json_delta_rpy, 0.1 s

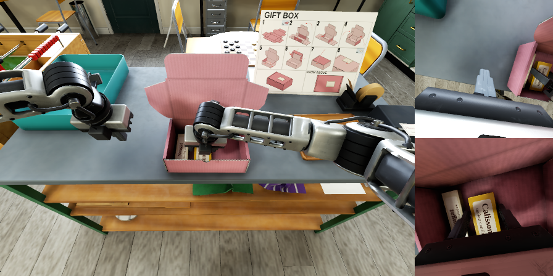R 458 15 861, 31 10 -95, 2 -100 -9, 64. L 431 233 955, 26 0 -97, 0 -100 0, 0. Base. Head 0 52. Camera 115 0 1345, 62 0 -78, 0 -100 0

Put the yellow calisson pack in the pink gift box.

{"right": {"position": {"x": -2.0, "y": 0.3, "z": 20.8}, "grip": 0.63}}
